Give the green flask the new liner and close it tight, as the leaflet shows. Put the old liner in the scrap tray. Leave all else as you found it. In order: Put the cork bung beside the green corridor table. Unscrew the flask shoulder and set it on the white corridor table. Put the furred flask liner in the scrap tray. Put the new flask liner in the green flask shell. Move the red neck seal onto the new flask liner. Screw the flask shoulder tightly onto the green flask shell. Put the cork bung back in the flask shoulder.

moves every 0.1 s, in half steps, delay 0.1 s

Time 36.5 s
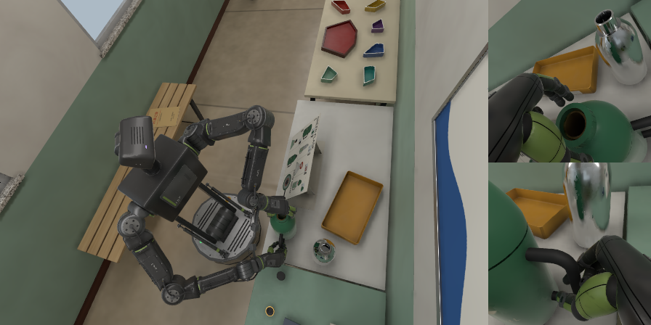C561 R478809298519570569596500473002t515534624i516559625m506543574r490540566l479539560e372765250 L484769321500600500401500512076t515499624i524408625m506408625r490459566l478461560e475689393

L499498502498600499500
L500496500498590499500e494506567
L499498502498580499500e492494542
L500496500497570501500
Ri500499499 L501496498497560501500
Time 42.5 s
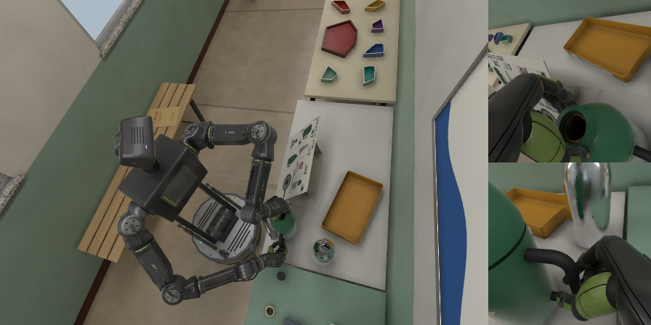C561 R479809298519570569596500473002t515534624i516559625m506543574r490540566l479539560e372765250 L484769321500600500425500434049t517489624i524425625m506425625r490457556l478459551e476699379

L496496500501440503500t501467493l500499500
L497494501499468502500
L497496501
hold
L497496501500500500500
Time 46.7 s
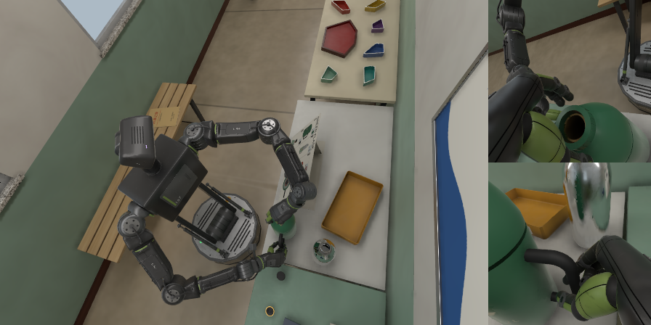C561 R479809298519570569596500473002t515534624i516559625m506543574r490540566l479539560e372765250 L483769320499600499596501529076t515499625i524408625m506408625r490460566l479461559e481719396

L497500501502536496500
hold
L498498504501504498500
L499498502
hold
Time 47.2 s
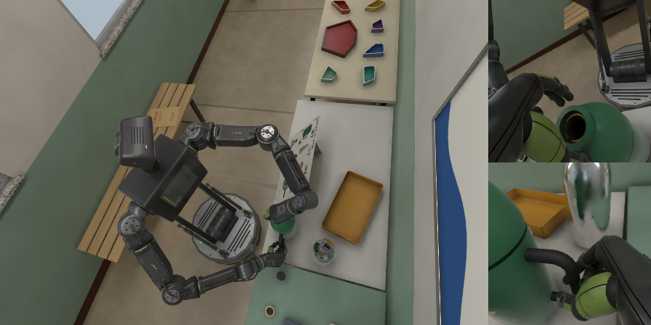C561 R478809298519570569596500473002t515534624i516559625m506543574r490540566l479539560e372765250 L483769321500600499600500506076t515499625i524408625m506408625r490460566l479461559e480717387

Lt500496499i500506500m500505500
Lt500496499
Lt500496500i500506500m500505500
Lt500494500i500506500m500505500
Lt500494500i500506500m500505500
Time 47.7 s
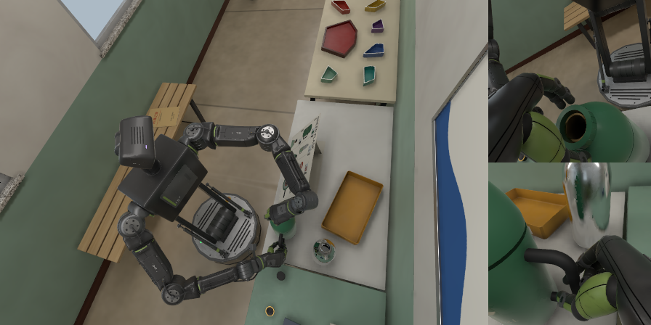C561 R479809298519570569596500473002t515534624i516559625m506543574r490540566l479539560e372765250 L483769320500600500600500506065t515494624i524415625m506413625r490460566l479461559e480717387

Lt500495500i500505500m500505500
Lt500499500i500505500m500505500
Li500505500m500505500
Li500500501m500504500
Li500499500m500504500
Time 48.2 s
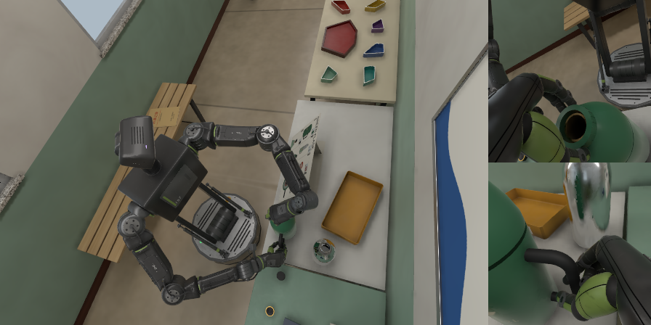C561 R479809298519570569596500473002t515534624i516559625m506543574r490540566l479539560e372765250 L483769320500600500600500506054t515491624i524422626m506422625r490460566l479461559e480717387

Lm500501500
Lt501487499i499507499m500504499r500500499l500500499
Lt501475497i499513498m500510497r500500497l501500497
Lt502467494i499517497m500515496
L497498501500490500500r500500497l501499497
L497496501500476500500t502467493i498518497m500516496r500500497
L497496501500452500500i498517497r500500497l500500498
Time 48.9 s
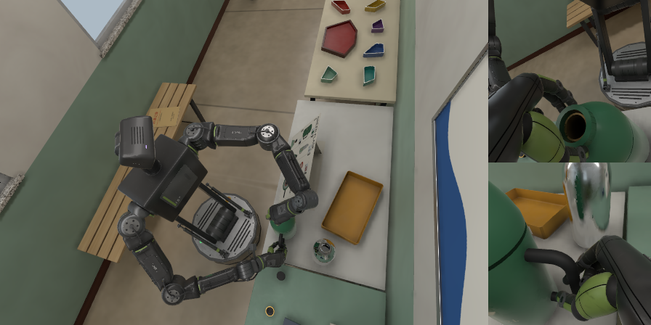C561 R479809298519570569596500473002t515534624i516559625m506543574r490540566l479539560e372765250 L483769320500600500599500511050t514488624i525423625m506423625r490460562l479460556e480717387

L499498502500422500500r500500497l500500498e504496575
L498498504499402502500
L498496504499396502500r500499497l500499498e495484591
Re503498499 L498496504500400500500
L499496502500408500500t505467492m499517495l500499498
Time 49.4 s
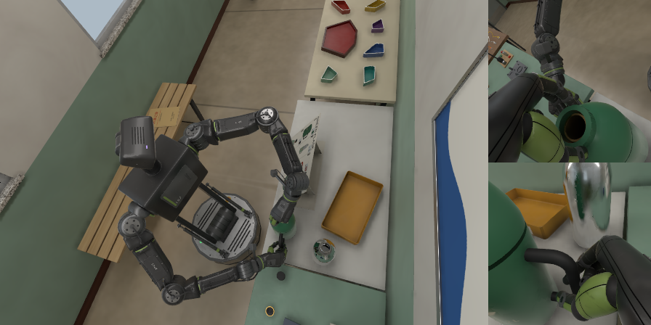C561 R479809298519570569596500473002t515534624i516559625m506543574r490540566l479539560e372766250 L483769321500600501561499579050t513488624i525424625m506423625r490460558l479459553e480715407

L499496502497414501500
L497498501498422499500t506467492r499499499l500499499e488458530
L497496501500430500500
L497496501500432500500
L497498503500432500500t504468493r500498499e498490499
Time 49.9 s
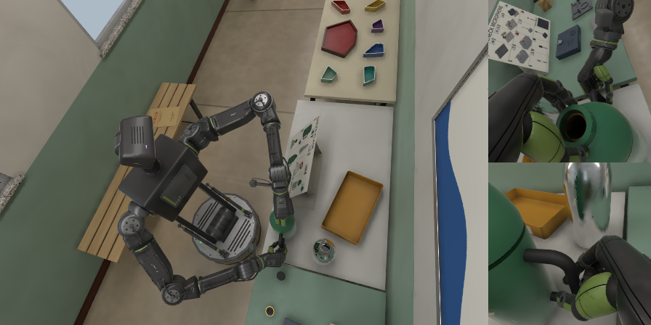C561 R479809298519570569596500473002t515534624i516559625m506543574r490540566l479539560e373765250 L484768321500600500492500600049t516487624i525423626m506423625r490458556l478458551e477705419

L495498502502432501500e505518493
L499498502502430501500
L499498502503420499500
L497498501503410499500
L498498499503402499500
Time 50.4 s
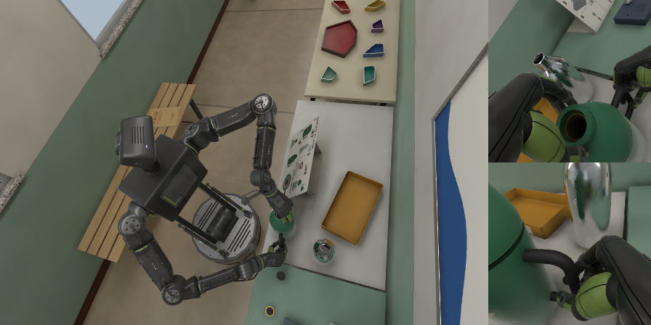C561 R479809299519570569596500473002t515534624i516559625m506543574r490540566l479539560e373765250 L484768321499600500430500571050t516487624i525423626m506423625r490457556l478458551e478704416

L498498499503398499500
L497498501503396499500e503492398
L497498501502396501500
L497498501504396502500e490494403
L497498503504396502500e477470402
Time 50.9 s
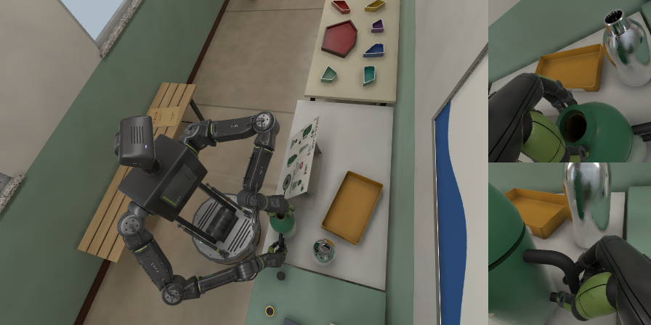C561 R479809298519570569596500473002t515534624i516559625m506543574r490540566l479539560e373765250 L484768321499600499401499484049t516488624i525423626m506423625r490457556l478458551e479703393

L497498501504396502500e467452407
L497498501504398502500t502467492i497518496e461452415
L497496501502418501500e471474439
L497496501500446500500
L499492502500472500500
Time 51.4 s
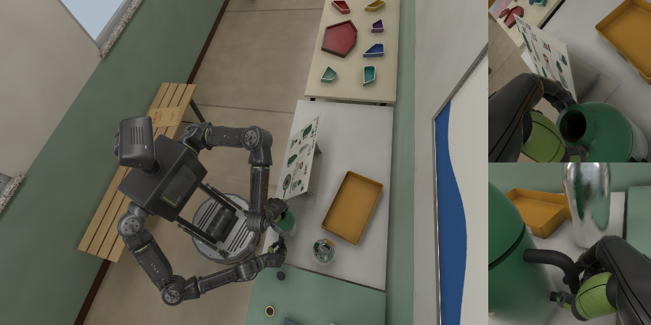C561 R478809298519569569596500473002t515534624i516559625m506543574r490540566l479539560e373765250 L484768321500600500448500415050t516488624i523423626m506423625r490457556l478458551e471694371

L499484502500490500500
L497484501
hold
hold
Lt501467493m500516496
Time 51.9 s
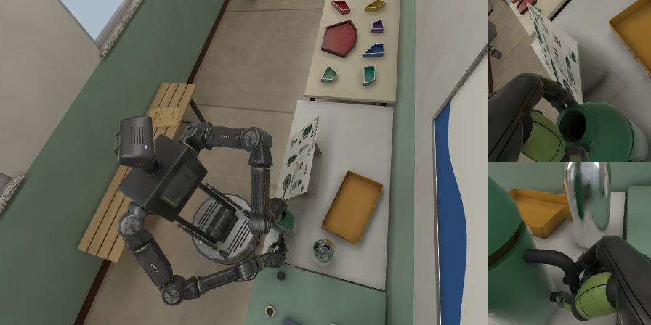C561 R478809298519570569596500473002t515534624i516559625m506543574r490540566l479539560e372765250 L484766321500600500455500411050t516488624i523423626m505423625r490457556l478458551e471694370

hold
hold
R497496501t500490500i499511500 L498476504
Rt500480500i499521500 L498454504
Ri500518500 L497432501e487462505
R497496501 L497418503e476442505
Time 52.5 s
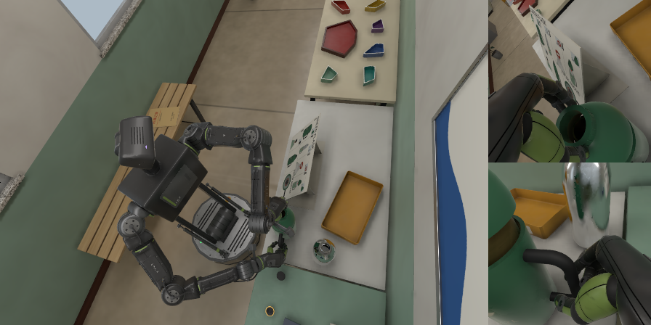C561 R478809298519570569596500473016t515525624i515570626m506543574r490540566l479539560e372765250 L484761321500600500455500411050t515488624i523424625m505423625r490457556l478458551e470692371

L501414513500502500500e473436513
R496494498 L506424528500504500500e473434528
R496486490 L515450560500508500500e478438554
R494472478 L524474590500510500500e493454581
R492458462 L526484606499510502500e505476599
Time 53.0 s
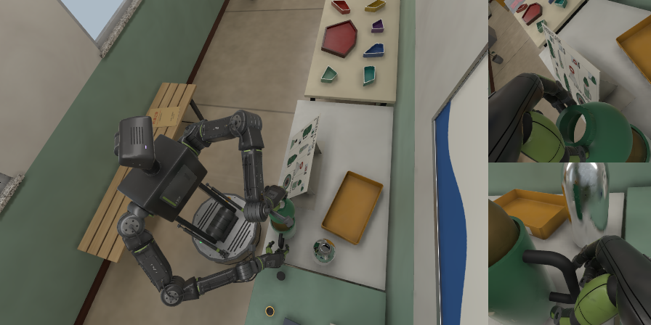C561 R478807297519569569596500473032t515514624i515579625m506543574r490540566l479539560e372764249 L486742328500600500452500412050t515488624i523424625m505424625r490457556l478458551e464674379

R494442450 L526486606500512500500
R506438442501510498500 L527486604500512500500
R525434439503520499500 L526486601502512501500
R537434442502526501500 L525488603503512499500
R546432445501528498500 L527488604501512498500
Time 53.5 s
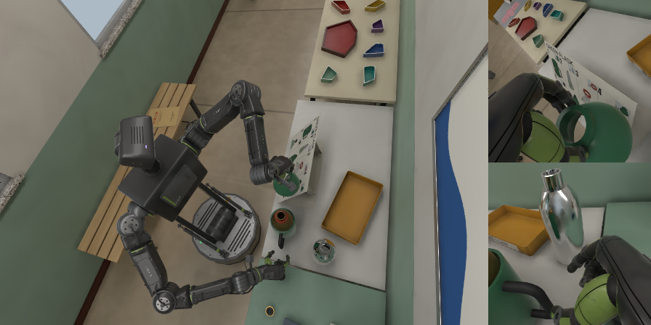C561 R480793283525569568594500466032t515514624i515579625m506543574r490540566l479539560e369757243 L494739356499600500443499418050t515488624i523424625m505424625r490457556l478458551e465672408

R552432456501530498500 L528488602500512500500
R560432470503530499500 L526490601500512500500
R565430488503530499500 L525492603503512499500
R568432504501530498500 L525492603503512499500e478568597
R568436513501528498500 L526492601500512500500e478588590
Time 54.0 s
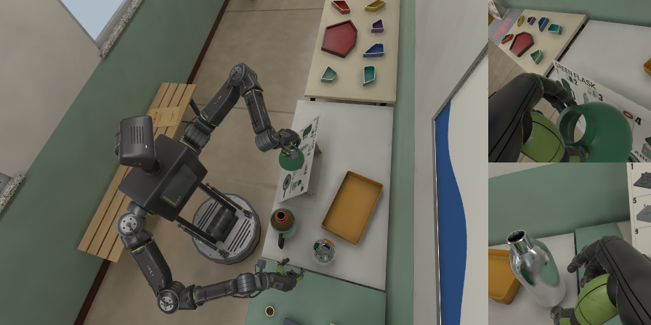C561 R496775272543567560581501442032t515514624i515579625m506543574r490540566l479539560e379751244 L502736384499600500433500425050t515488624i523424625m505424625r490457556l478458551e460681438

R562444517501524498500 L526494601500512500500e474596580
R546456514501518498500 L526496601501512498500e470596568
R527468509501512498500 L526496601501512498500e466590557
R510484502498508499500 L524496600503512499500e464578546
L524496600503512499500
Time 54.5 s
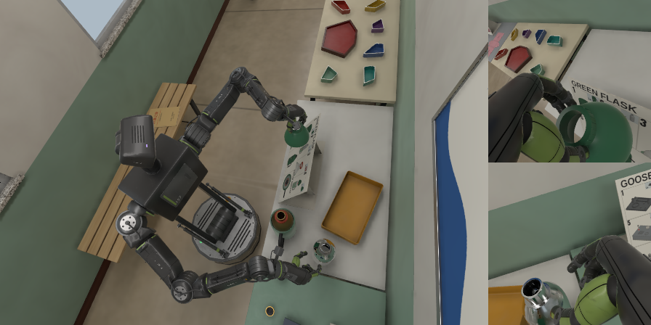C561 R511762276554566552568500427032t515514624i515579625m506543574r490540566l479539560e393746252 L510736412499600499425499434050t515488624i523424625m505424625r490457556l478458551e452707459

R496498498500500500500 L524496600501512498500
L525498603501512498500
L526498601501512498500
L526498601503512499500
L527502599503512499500
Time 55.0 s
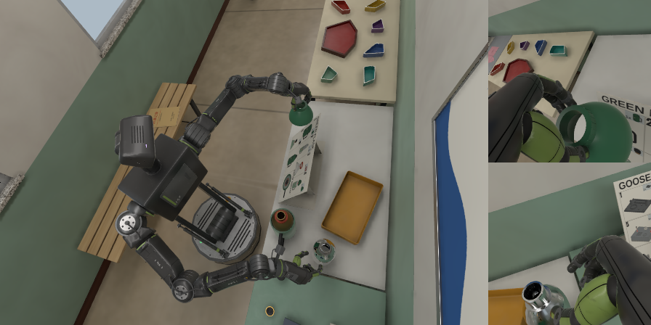C561 R512761275555567550567500426032t515514624i515579625m506543574r490540566l479539560e394746253 L518736440499600499418499443050t515488624i523424625m505424625r490457556l478458551e443723467

L525508599501514498500
L524524594502516496500
L523542587502516496500
L518560572501516498500
L514578555501516498500t501467492i499517496
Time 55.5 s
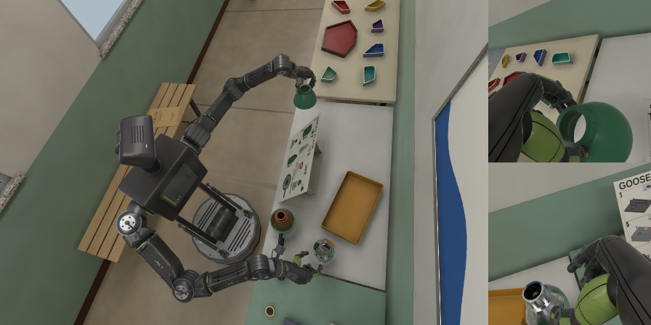C561 R512761275555567550568500426032t515514624i515579625m506543574r490540566l479539560e394746253 L525742467499600500411499454050t515488624i523424625m505424625r490457556l478458551e438730469

R498498499 L510590534501516498500
L506598517501514498500e478534502
L502602505501514498500
L501602498499514497500
L497602497499512497500e483528500
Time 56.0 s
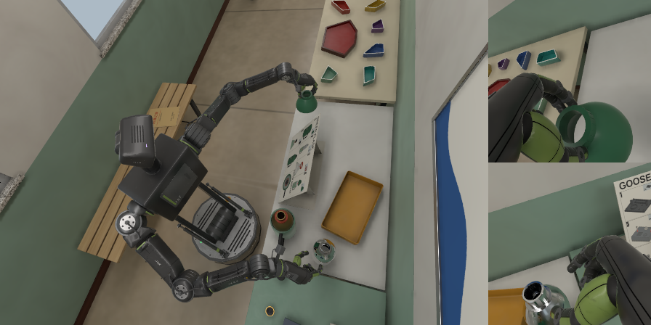C561 R512762275555567550567500426032t515514624i515579625m506543574r490540566l479539560e394746253 L528768477499600500406499467049t513488624i524424625m506423625r490457556l478458551e431738470

L497602497501512498500e489528495
L498600495501512498500t504467493i498516497m500516495e494524493
L499596497499510497500e500518494
L499588497498508499500e508520490
L497572497
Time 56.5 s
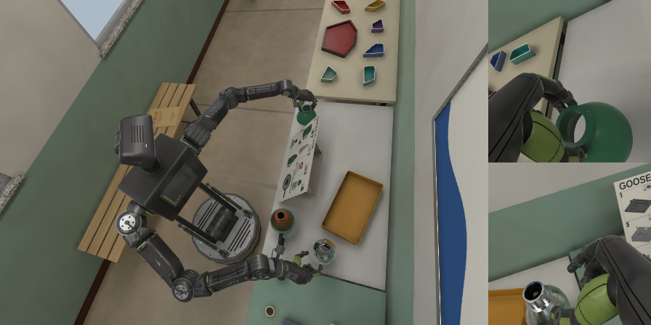C561 R512761275555567550567500426032t515514624i515579625m506543574r490540566l479539560e394746253 L528796477499600501402500478050t514488624i524424625m506423625r490457556l478458551e428745469

L497552497501502498500
L496538498e504540480
L498526499e502552473
L499520497e505538478
L497508497t504466493
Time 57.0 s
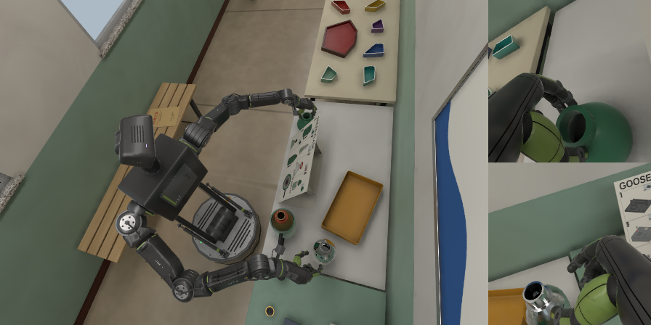C561 R512761275555567550568500426032t515514624i515579625m506543574r490540566l479539560e394746253 L528811477500600500402500480050t514488624i524424625m506423625r490457556l478458551e429754465

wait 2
L496506500
Lt504474496i498512498m500512497
Lt501491499i499504499m500504499
L496504500t500501500i500499500m500499500
Lt500503500i500497500m500497500
